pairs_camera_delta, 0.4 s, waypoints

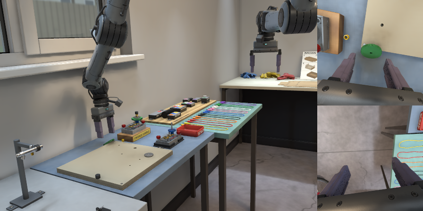R 460 -157 1255, 6 98 21, -91 -4 40, 94. L -233 121 1288, 12 98 17, -52 21 -83, 64. Base. Camera 1239, -6 -98 -21

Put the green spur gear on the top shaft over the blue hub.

R: position x=+0 y=+0 z=+0 | L: position x=+3 y=+37 z=+5 rotation rx=-2.5 ry=+0.7 rz=-4.2 grip=-1 | base forward=+0 left=+0 turn_left=+0.0
